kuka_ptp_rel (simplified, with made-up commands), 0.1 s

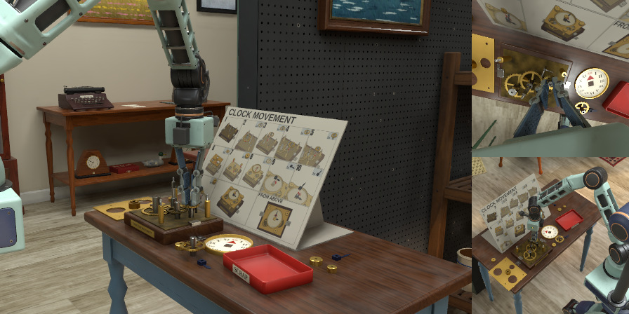R joints 14 45 41 103 -39 47 12, 507 142 85, 1 0 -100, 57 -82 0, 12. Torso joints 330. Base. Camera -32 -847 395, 55 81 -19, 83 -56 1

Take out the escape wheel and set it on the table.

PTP_REL {A1 0.21, A2 -0.43, A3 0.30, A4 0.01, A5 0.35, A6 0.37, A7 -0.23}
GRIP(9.0)
